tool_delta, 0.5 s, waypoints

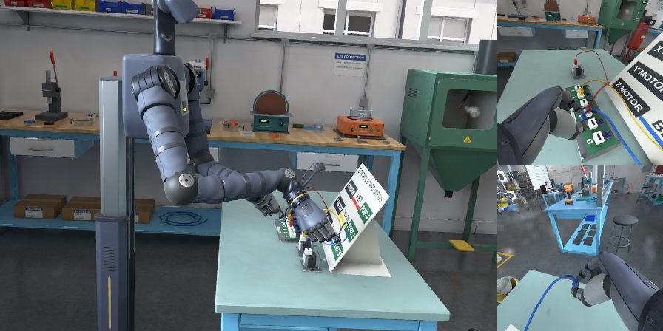R 276 512 1256, 67 75 4, 4 1 -100, 4, tips 16 33 124, 16 59 126, 7 45 64, -10 43 56, -22 42 51. L 163 606 1673, 66 75 0, 2 -1 -100, 3, tips 15 -35 124, 15 -61 126, 6 -45 63, -10 -43 57, -22 -42 51. Base. Camera 679, 1 24 97, 100 -6 0

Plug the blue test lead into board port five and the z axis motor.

R500500500500500500496t501508498i501492498m500500500r500500500l500500500 L511502515505500497498t501493498i501509498m500500500r500500500l500501500 B500500500
